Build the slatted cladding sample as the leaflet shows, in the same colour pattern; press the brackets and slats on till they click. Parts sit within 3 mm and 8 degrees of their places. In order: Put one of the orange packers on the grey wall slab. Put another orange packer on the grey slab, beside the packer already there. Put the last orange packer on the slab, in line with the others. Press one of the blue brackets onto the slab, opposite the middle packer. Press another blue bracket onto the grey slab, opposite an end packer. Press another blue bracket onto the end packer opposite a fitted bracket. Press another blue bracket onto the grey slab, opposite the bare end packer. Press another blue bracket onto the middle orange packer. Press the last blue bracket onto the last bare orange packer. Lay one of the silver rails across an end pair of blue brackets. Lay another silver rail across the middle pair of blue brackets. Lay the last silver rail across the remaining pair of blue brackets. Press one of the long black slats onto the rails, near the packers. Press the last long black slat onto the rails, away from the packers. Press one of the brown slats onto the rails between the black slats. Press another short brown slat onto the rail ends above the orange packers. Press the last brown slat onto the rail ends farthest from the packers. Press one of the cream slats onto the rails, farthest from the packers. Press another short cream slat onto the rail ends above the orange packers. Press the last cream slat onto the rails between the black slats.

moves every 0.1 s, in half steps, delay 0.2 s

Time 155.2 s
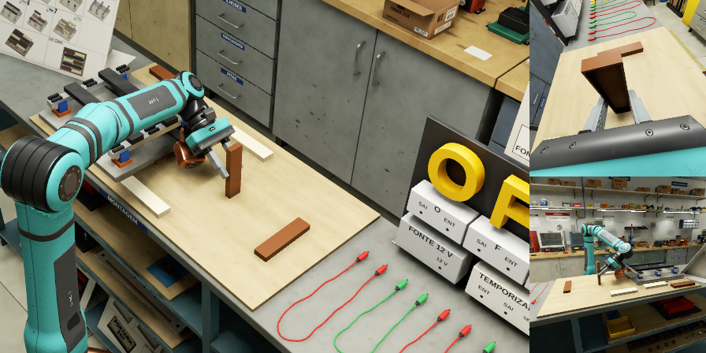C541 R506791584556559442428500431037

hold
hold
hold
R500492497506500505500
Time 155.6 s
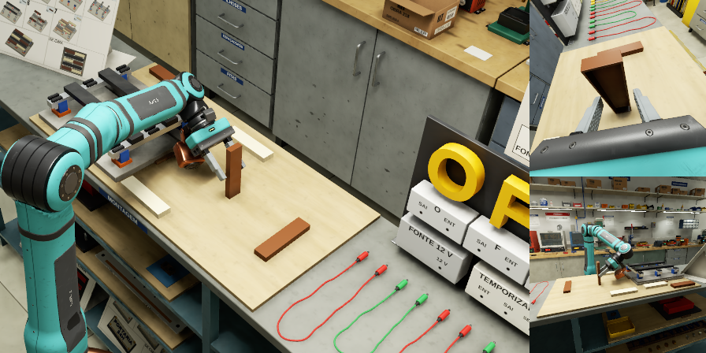C541 R506792584556559442428500431060

R500484497516500515500
R499476496528500524500
R499472496532500531500
R501474494536500533500
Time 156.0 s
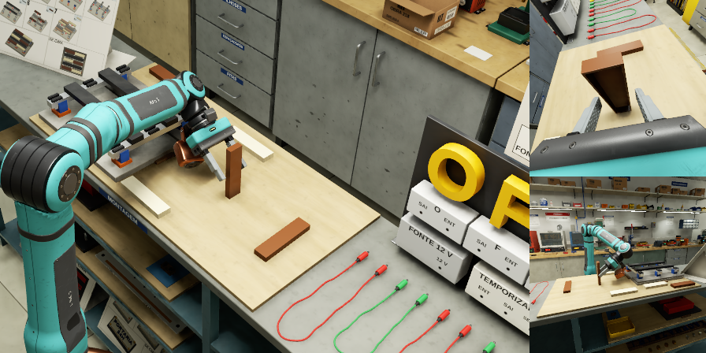C541 R507791584553564445428500431060

R500478497535500534500
R502482496536500533500
R500482497535500534500
R500484497536500533500
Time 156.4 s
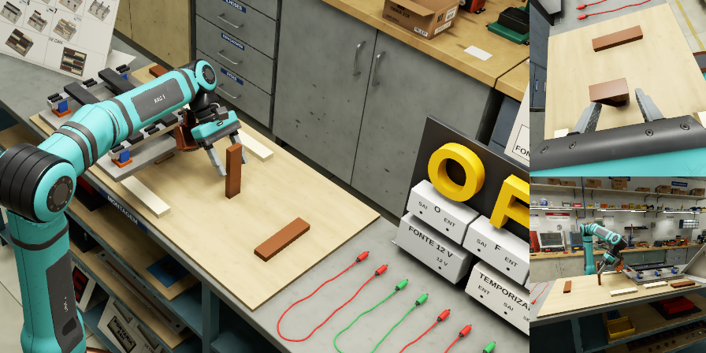C541 R507787584539583459428500431060

R499486498535500534500
R500486497535500531500
R500488497535500531500
R500492497536500533500
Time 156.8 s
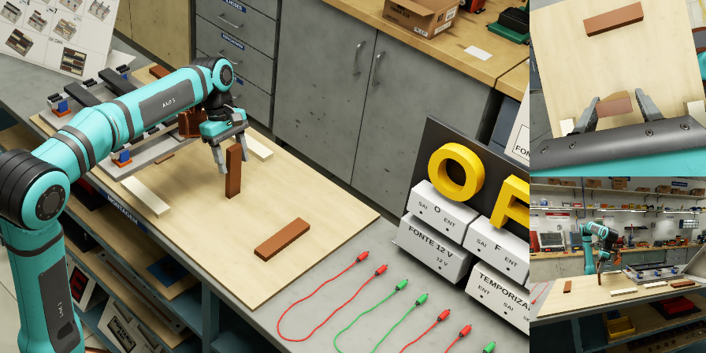C541 R507785583521595477428500431060

R499494498535500534500
R499496498535500534500
R499496498534500532500
R499498498535500531500
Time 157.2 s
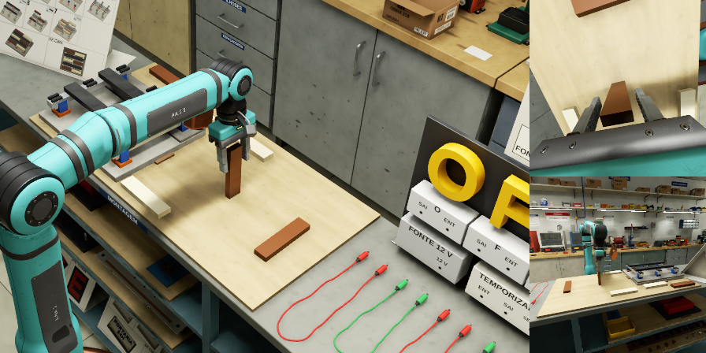C541 R507784583502600497428500431060

R499500498536500533500
R497504500535500534500
R497506500535500534500
R497506500534500532500
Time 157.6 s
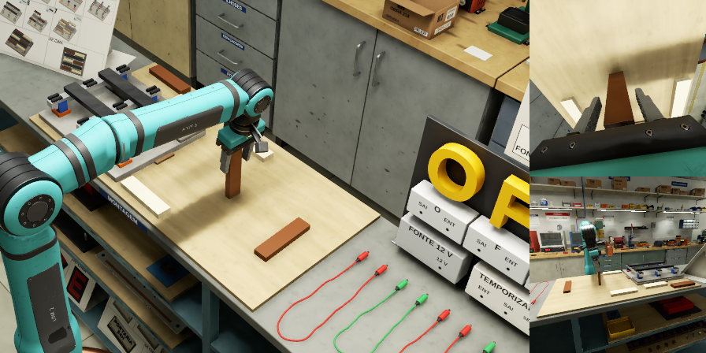C541 R507784583484597517428500431060

R499508498535500531500
R499510498535500534500
R499512498535500534500
R498514501535500534500
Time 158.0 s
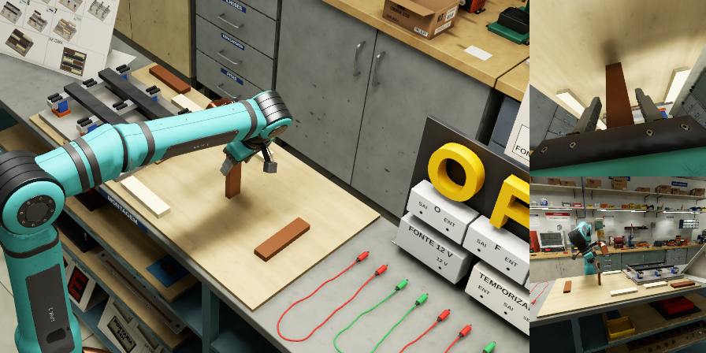C541 R507785583466587536428500431060

R497516500536500533500
R497518500535500534500
R497522500535500534500
R498518501527500527500
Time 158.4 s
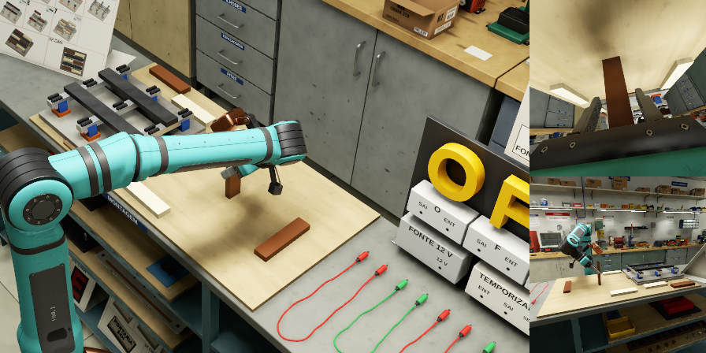C541 R506788584450570552428500431060

R497510500517500517500
hold
hold
hold
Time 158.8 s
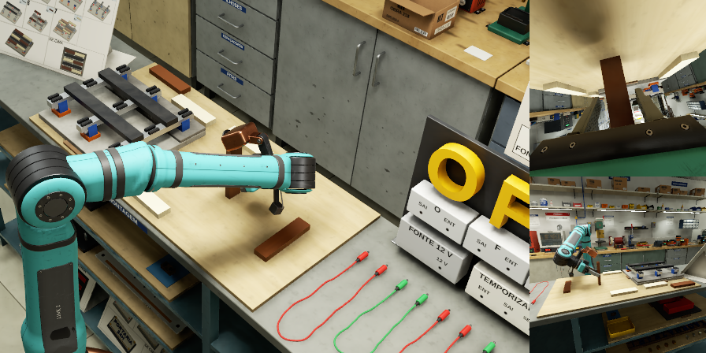C541 R506791584441553561428500431060

hold
R498498501500500500492
R497498502502500499460
R497498502502500499460
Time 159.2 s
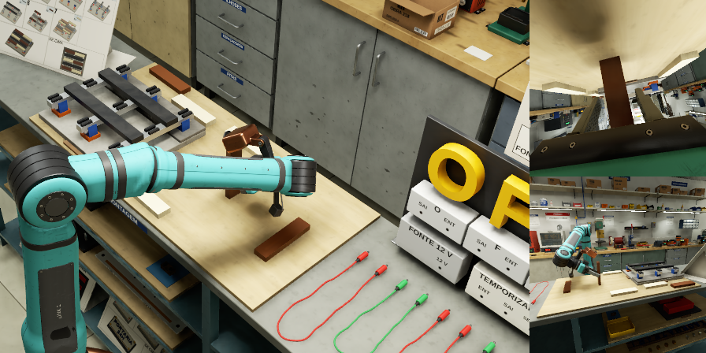C541 R506791584441553561428500431052

R496498501500500500490
R497498500500500500490
R499496498500500500490
R499490498
R499482498498500497500
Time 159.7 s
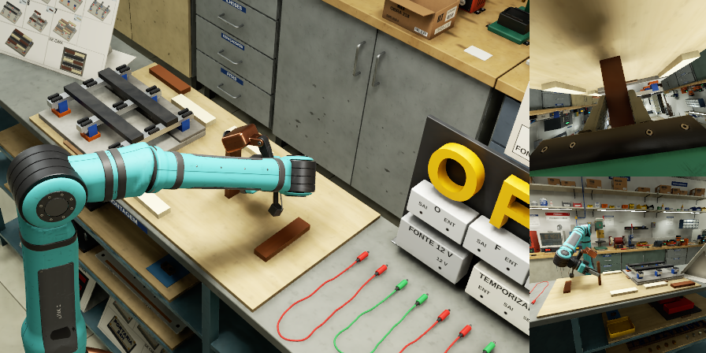C541 R506791584441553561428500430037

R499480498489500488500
R499482498476500478500
R499490498469500471500
R499494498465500466500
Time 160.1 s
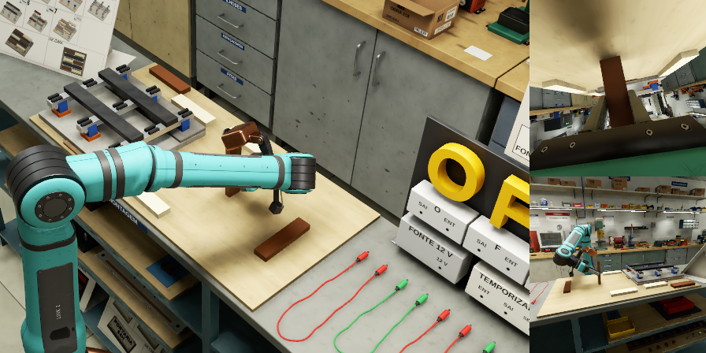C541 R506789584443557559428500430037

R499500498465500466500
R500502497465500466500
R500506497465500466500
R500506497465500466500
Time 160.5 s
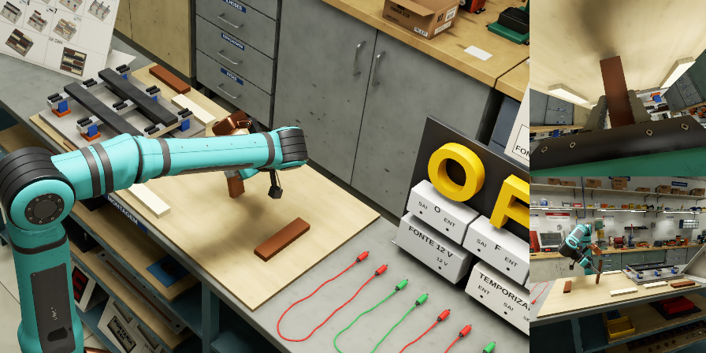C541 R506789584455577546428500430037

R500508497464500464500
R500510497466500463500
R500514497464500464500
R500516497465500466500
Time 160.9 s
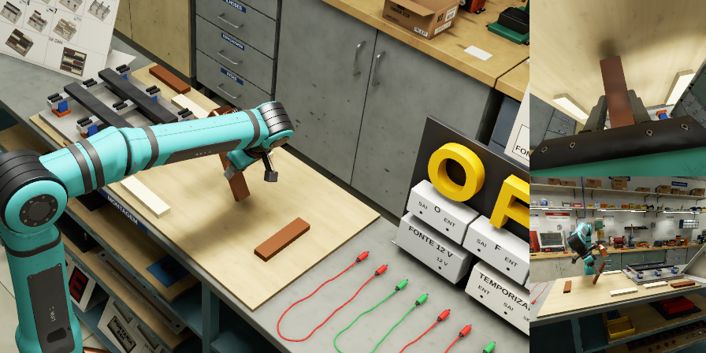C541 R507790583472592528428499430037

R499516498465500466500
R499518498465500466500
R499520498465500466500
R500522497465500466500
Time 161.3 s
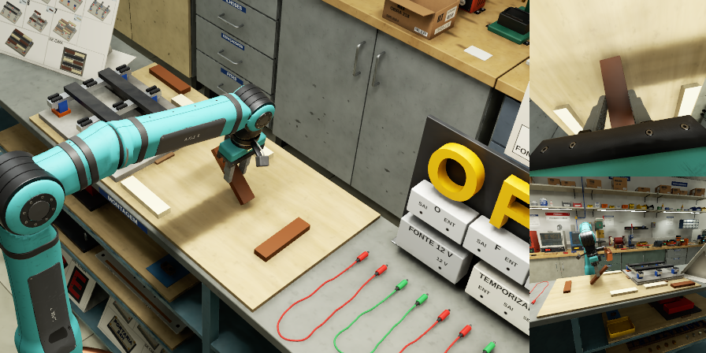C541 R507793583491599509428500430037

R500524497465500466500
R499524498465500466500
R499524498465500466500
R499524498465500466500
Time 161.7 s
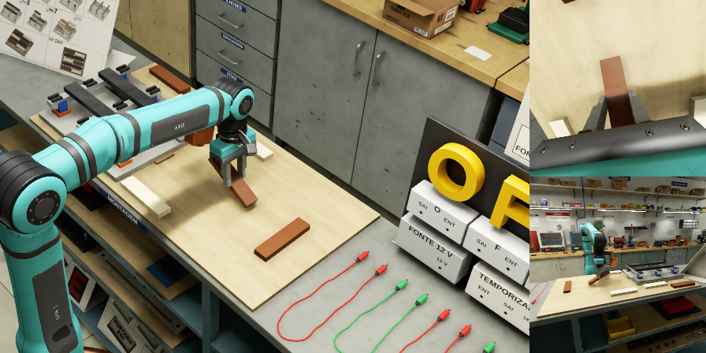C541 R507798583511599488428500431037

R499526498465500466500
R499526498466500468500
R499526498475500476500
R499524498
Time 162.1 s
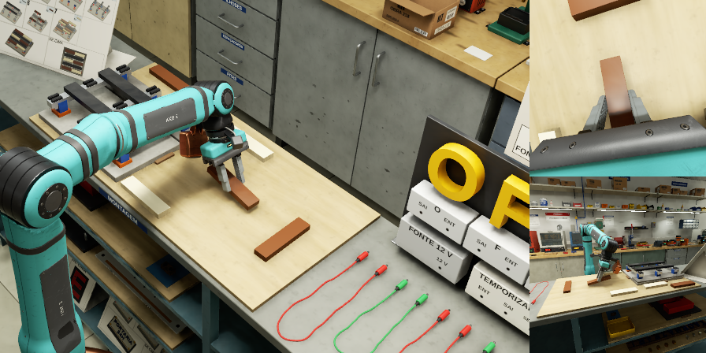C541 R507802583530590469428500431037

R499516498
R499512498
R500508497
R500504497500500500515
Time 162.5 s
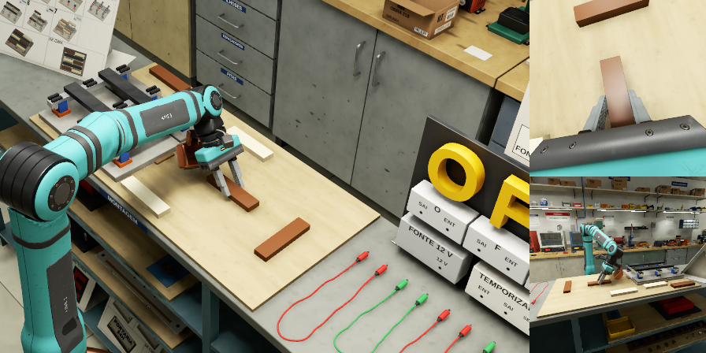C541 R507806583537585462428500431037

hold
hold
hold
R499498498504500502500
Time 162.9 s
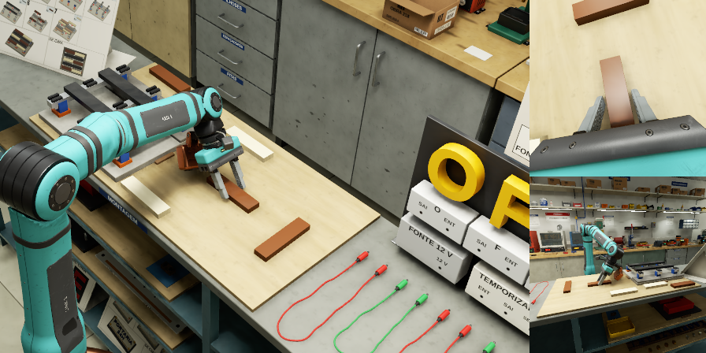C541 R507807583537585462428500431052

R497496500513500511500
R497494500523500521500
R497492500531500529500
R497494500534500532500
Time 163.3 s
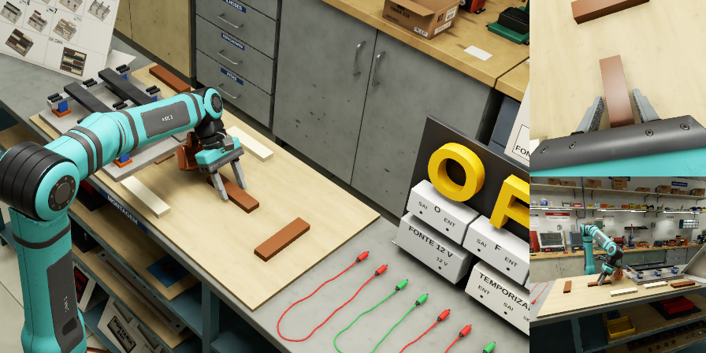C541 R507807583534587464428500431052

R497498502535500534500
R497502502535500534500
R497504502536500533500
R497504502535500531500
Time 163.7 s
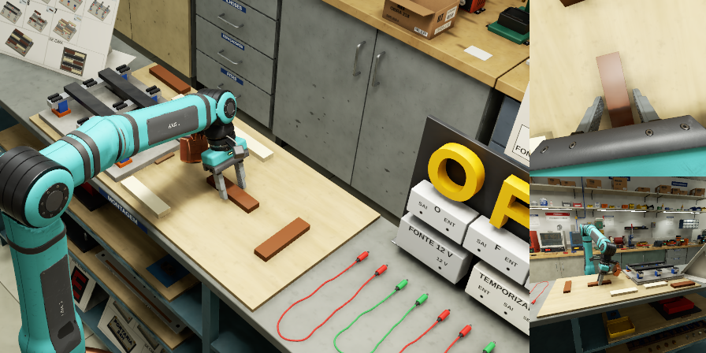C541 R507807583517597482428500431052

R496502501525500521500
hold
R497500500
hold
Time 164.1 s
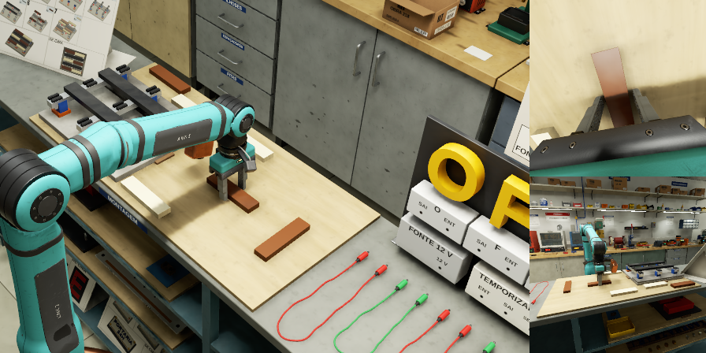C541 R506808584501600499428500431052

hold
hold
hold
R500498497
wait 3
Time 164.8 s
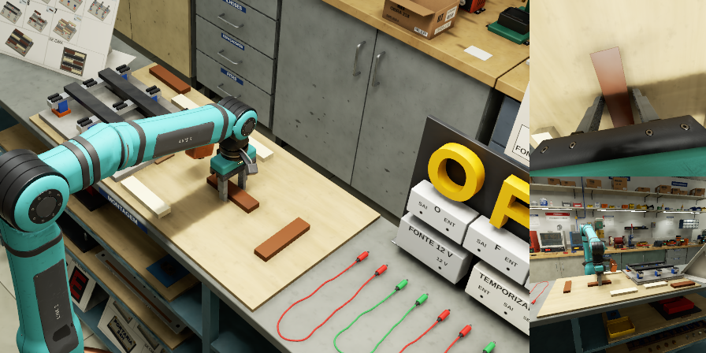C541 R506808584500600500428500431052

R500498497500500500460
R499498498500500500460
R499498498500500500462
hold
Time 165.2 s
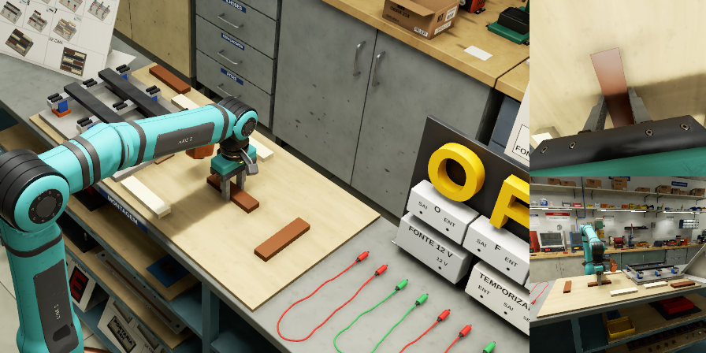C541 R506808584500600500428500431037

R499494498
R497476500
R496454501
R486426508
R474410519
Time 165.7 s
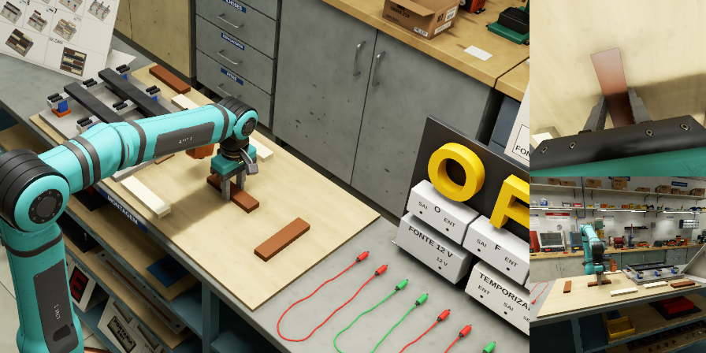C541 R506807584500600500428500431037

R453404534
R435410550
R416426564
R404444575
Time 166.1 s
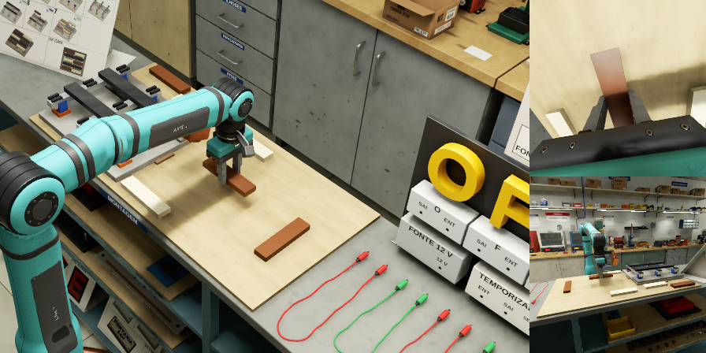C541 R501792588501600500428500431037

R397466580
R394480582
R393492584
R391496585
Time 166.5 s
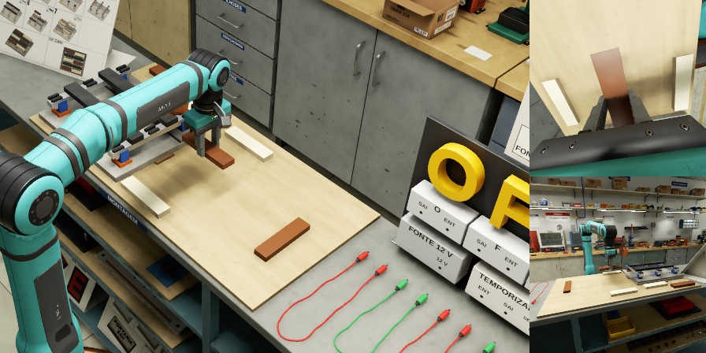C541 R486784600501600500428500431037

R391498585
R391500585
R391500585
R394500582
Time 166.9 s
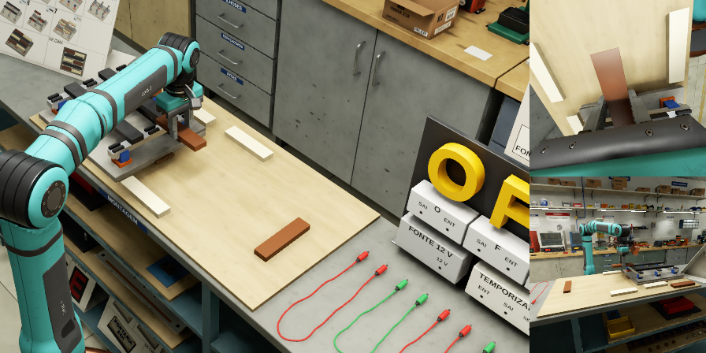C541 R468783614501600499428500431037

R401502578
R411502568
R429506555
R447506539
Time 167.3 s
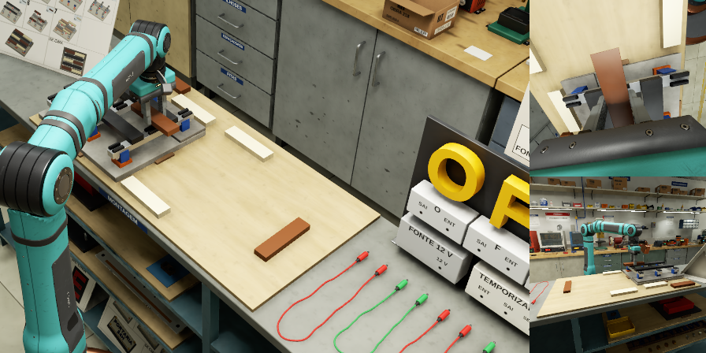C541 R451783628501600500428500431037

R469504522
hold
R496500501
hold
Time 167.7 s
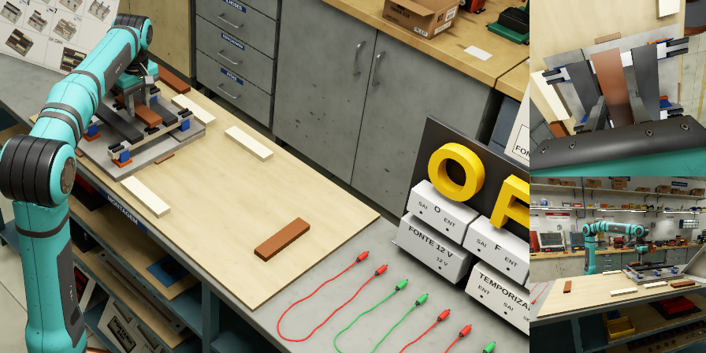C541 R442785635501600500428500431037

hold
R499506498
R499514498501500502500
R499520498
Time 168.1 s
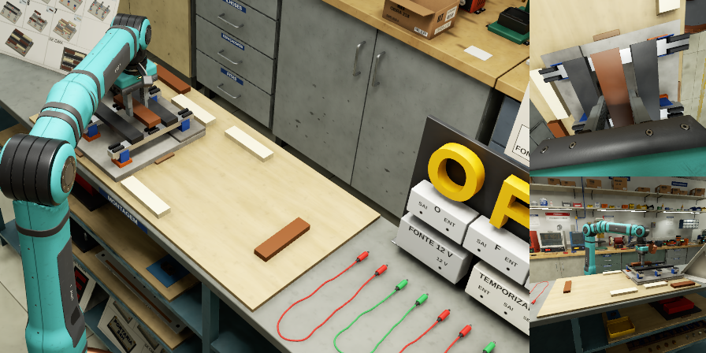C541 R442785635500600500428500431037

R500520497
R500522497
R500524497
R499530498
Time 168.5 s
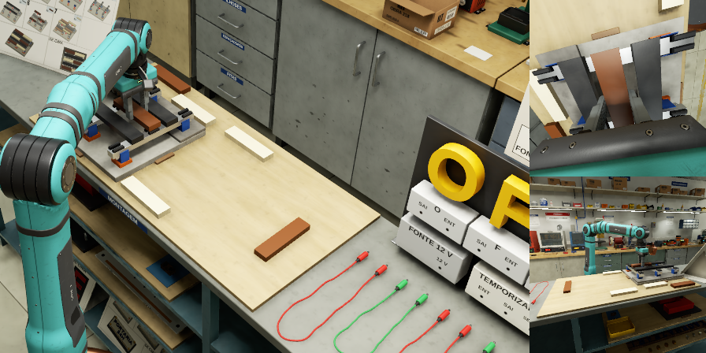C541 R442788635500600500428500431037

R499532498
R499528498
R499524498
R499508498
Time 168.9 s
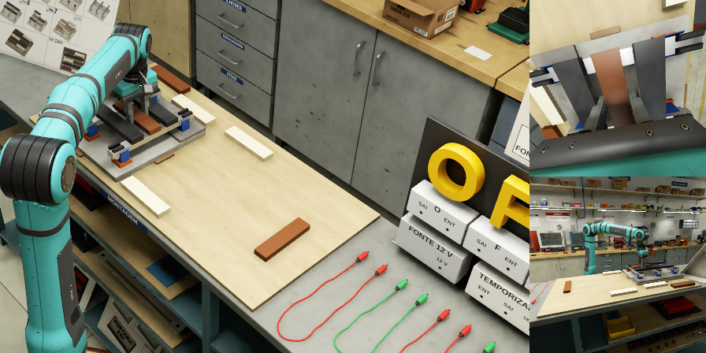C541 R442791635500600500428500431037

R499494498
R499490498
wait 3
R498490497498500501510
R498490497498500501509
hold
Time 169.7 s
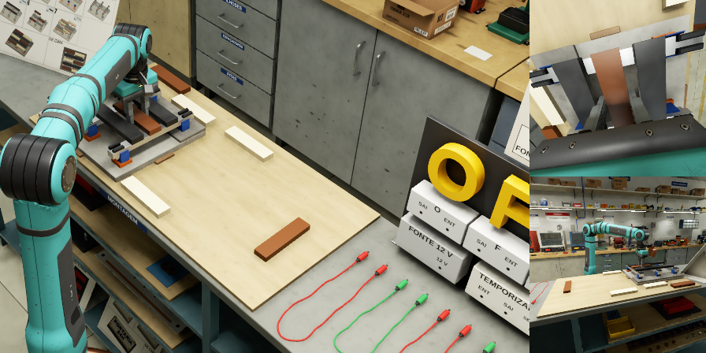C541 R442791635500600500428500431038

hold
R502488496
R505468494
R521456477502506499500
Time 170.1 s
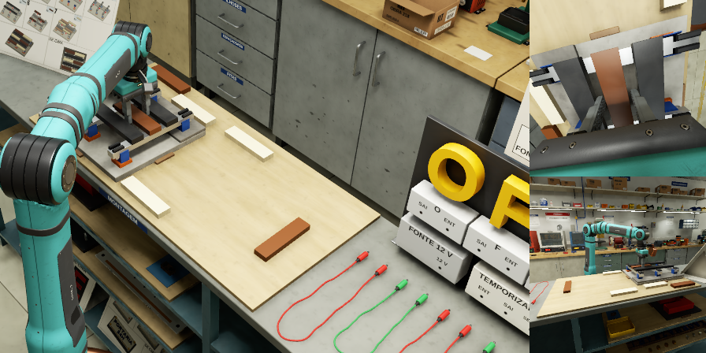C541 R442790635500600500428499431046

R544456455502520499500
R568466430502532499500
R585480416500538500500
R595490406500540500506
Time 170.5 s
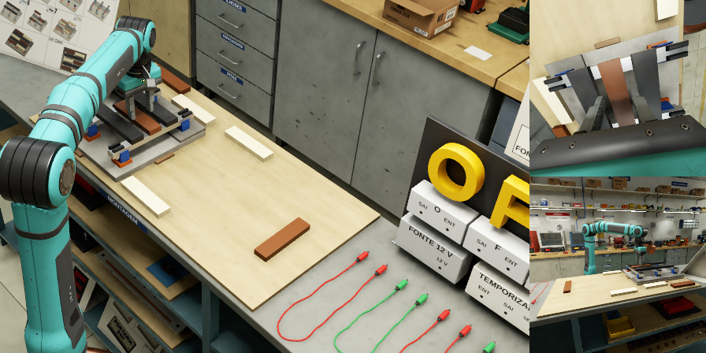C541 R448784630500600500422500437046

R598496404500540500500
R600496402500542500500
R598498401499542498500
R600498400499540498500
